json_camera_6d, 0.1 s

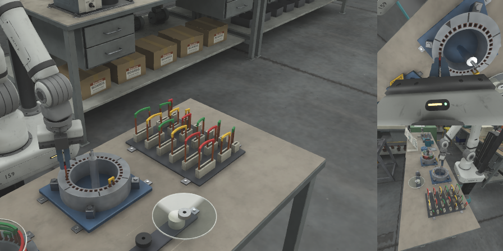R -334 103 1136, -4 84 54, 95 -14 29, 4. Camera 1675, 3 -84 -54
{"arm": {"position": [-0.334, 0.103, 1.136], "rotation": [-0.318, -0.519, 0.794, 0.947, -0.139, 0.289], "gripper": 0.004}}

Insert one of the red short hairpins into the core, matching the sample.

{"arm": {"position": [-0.335, 0.124, 1.149], "rotation": [-0.318, -0.518, 0.794, 0.947, -0.139, 0.289], "gripper": 0.000}}
